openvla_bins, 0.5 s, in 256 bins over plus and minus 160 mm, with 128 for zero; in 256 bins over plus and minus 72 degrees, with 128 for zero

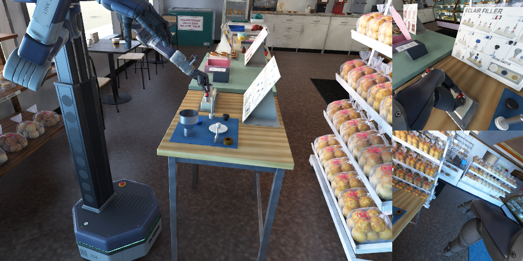R -125 -230 698, 21 78 59, 95 -2 -31, 96, tips 15 -12 123, 21 106 124, 4 106 125, -13 107 122, -28 104 102. L 63 -228 1512, 37 93 9, -65 32 -69, 3, tips 16 -32 125, 16 -54 126, 6 -45 64, -10 -41 58, -22 -42 52. Base. Camera 1460, 2 -88 -48

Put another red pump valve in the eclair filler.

128 128 128 128 128 128 255 128 128 128 128 128 128 128 128 128 128 128 128 128 128 128 127 141 136 127 128 128 0 128 128 128 128 128 128 128 128 128 128 128 128 128 128 128 128 128 128
